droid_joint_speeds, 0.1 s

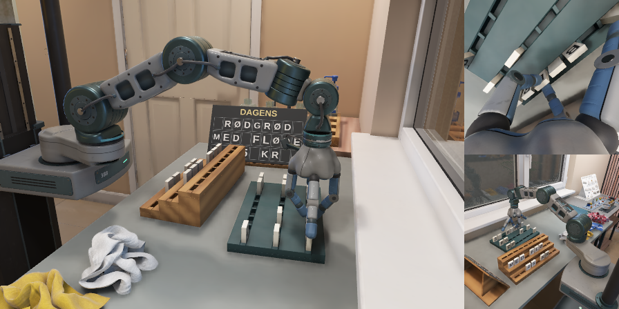R joints 23 -23 57 54 1 70 -3, 732 -70 63, 0 -1 -100, 100 3 0, 6, tips 0 -12 157, 126 0 136, 0 13 159, -126 0 136. Torso joints 524. Base. Camera 718 -806 449, -21 92 -33, 97 23 1

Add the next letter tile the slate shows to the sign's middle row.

[0.03, -0.05, -0.11, -0.07, 0.03, 0.18, -0.01, 1.00, 0.000, 0.000, 0.000, 0.000, 0.000, 0.000, 0.000, 0.000, 0.000, 0.000, 0.000, 0.000, -0.002, 0.000, 0.000, 0.00]
